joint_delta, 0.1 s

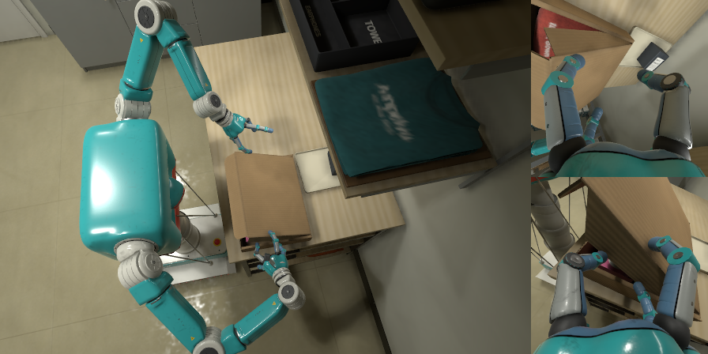R joints 35 59 -23 93 -52 85 -135, 419 -245 112, -22 87 -45, 89 -1 -45, 58, tips 0 -31 123, 56 0 122, 0 40 123, -98 0 106. L joints 147 58 -122 130 84 -40 -5, 434 107 254, 58 -23 -78, 34 94 -2, 74, tips 0 40 123, 64 0 123, 0 -48 124, -98 0 106. Torso joints 369. Base. Camera 376 -457 1226, 7 39 -92, 98 -18 0

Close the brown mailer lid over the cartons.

R494501502507492493492499t500499500i498500502m500500500r500500499 L504433536443626457474499t500500500i500500500m500500500r500500500 B500500500
